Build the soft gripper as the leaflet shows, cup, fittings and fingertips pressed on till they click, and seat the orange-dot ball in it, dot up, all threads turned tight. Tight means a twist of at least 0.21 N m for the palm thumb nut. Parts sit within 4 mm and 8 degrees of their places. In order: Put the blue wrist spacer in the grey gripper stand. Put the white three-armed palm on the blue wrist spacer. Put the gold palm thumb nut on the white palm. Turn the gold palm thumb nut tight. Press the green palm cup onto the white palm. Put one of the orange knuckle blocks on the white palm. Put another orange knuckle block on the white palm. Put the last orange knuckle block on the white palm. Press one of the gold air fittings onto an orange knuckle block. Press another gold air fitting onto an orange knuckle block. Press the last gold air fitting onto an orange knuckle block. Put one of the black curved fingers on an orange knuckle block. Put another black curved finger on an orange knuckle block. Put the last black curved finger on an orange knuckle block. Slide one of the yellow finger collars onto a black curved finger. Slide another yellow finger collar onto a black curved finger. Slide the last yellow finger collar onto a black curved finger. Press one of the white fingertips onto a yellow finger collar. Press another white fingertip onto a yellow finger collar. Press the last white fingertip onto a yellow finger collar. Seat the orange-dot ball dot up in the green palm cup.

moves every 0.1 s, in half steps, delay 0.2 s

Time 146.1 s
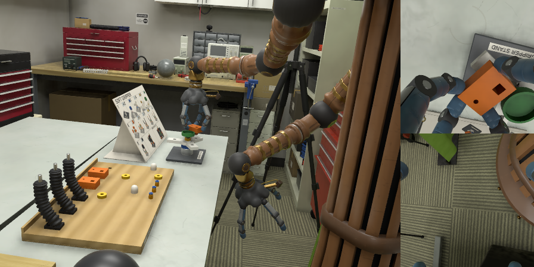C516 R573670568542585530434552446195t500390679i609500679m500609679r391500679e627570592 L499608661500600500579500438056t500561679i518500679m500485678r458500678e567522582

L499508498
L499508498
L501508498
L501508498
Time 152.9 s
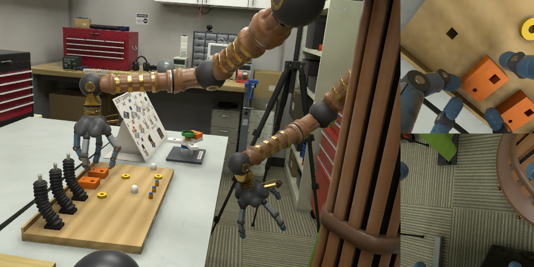C516 R572670568542585530434552446195t500390679i609500679m500609679r391500679e627570593 L410622559500600500600500491072t500569679i525500679m500478679r450500679e513535564

L502514499
Lm500498501
Lm501494503
Lm502492503
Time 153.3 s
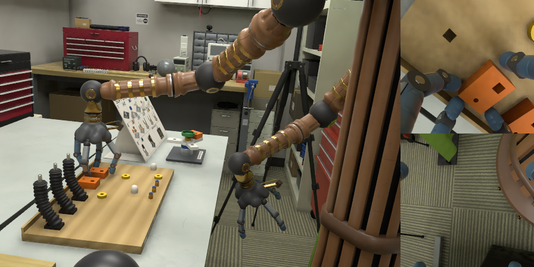C516 R572670568542585530434552446195t500390679i609500679m500609679r391500679e627569592 L410628559500600500600500492069t500569679i525500679m499481677r450500679e513537563

Lt500497500i497500500m501500501r503500500
Lt500492500i492500500m501505501r508500500
L502498499t500488500i488500500m500507501r512500500
L503490497t500488500i495500500m500503501r512500500
L503482497t500499500i498500499m500501499r501500499
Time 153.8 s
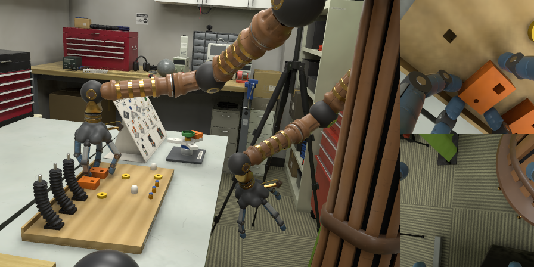C516 R572670568542585530434552446195t500390679i609500679m500609679r391500679e627569592 L410628559499600500600501492064t500566679i522500679m500482678r453500679e513537563

L502480499t500495498i489501493m500511493r509501495
L502476501t500489497i481501488m500519488r518501492
L504470501500496500500t500483496i478501486m500522487r523500491
L505464503500492500500i479500487m500520488
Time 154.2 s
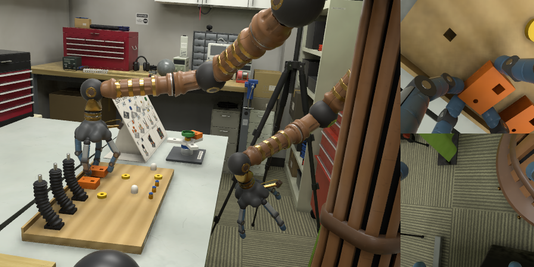C516 R572670568542585530434552446195t500390679i609500679m500609679r391500679e627569592 L410626559499600500600501492058t500562679i518499679m500484678r456500679e514536563

L514458513500486500500
L523452522500480500500
L533450534500474500500e523472531
L540452545499470498500e530468533
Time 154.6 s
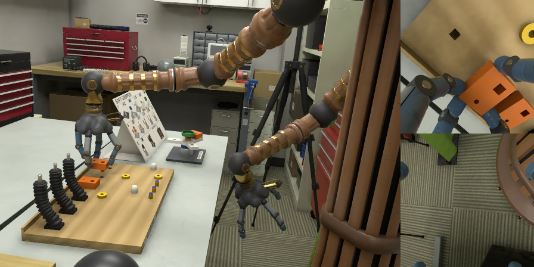C516 R572670568542585530434552446195t500390679i609500679m500609679r391500679e627569592 L411619560499600500600501498056t500561679i517500678m500486678r457500678e516534566

L547452553499468498500e539468535
L552456558500466500500e547468534
L558458563500464500500
L558460563499464498500
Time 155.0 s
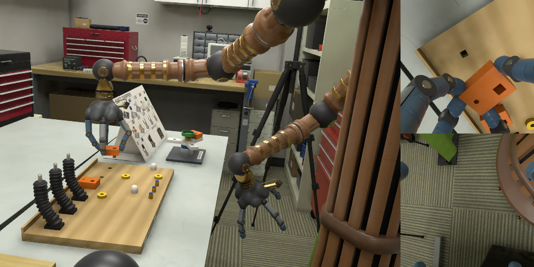C516 R572670568542585530434552446195t500390679i609500679m500609679r391500679e627570593 L418610568499600500599500517056t500561679i517500678m500486678r457500678e524527574

L558462563499464498500
L556462565499464498500
L556464565499464498500e544466523
L558466564500464500500e546464522
